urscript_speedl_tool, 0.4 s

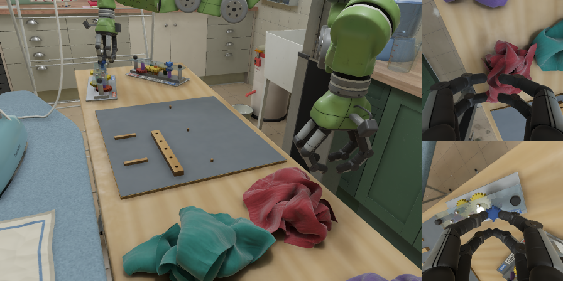R -390 360 1241, -2 96 -29, 4 30 95, 16, tips 18 -15 147, 18 17 146, -18 6 146, -18 -6 145. L 230 329 494, 0 100 -1, -100 0 -9, 17, tips 18 16 131, 18 -16 131, -18 -16 130, -18 16 130. Base. Camera 454, 2 49 87, 100 -4 0

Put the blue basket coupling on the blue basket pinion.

speedl(in_tool([0.000, -0.006, 0.002, -0.37, -0.01, 0.00]), a=5) # right
rq_move(252) # right
set_thumb([0.000, 0.000, 0.000]) # right
set_index([0.000, 0.000, 0.000]) # right
set_middle([0.000, 0.000, 0.000]) # right
set_ring([0.000, 0.000, 0.000]) # right
speedl(in_tool([0.001, 0.000, 0.001, 0.00, 0.00, 0.00]), a=5) # left
rq_move(221) # left
set_thumb([0.000, 0.000, 0.000]) # left
set_index([0.000, 0.000, 0.000]) # left
set_middle([0.000, 0.000, 0.000]) # left
set_ring([0.000, 0.000, 0.000]) # left
set_base([0.000, 0.000, 0.000])
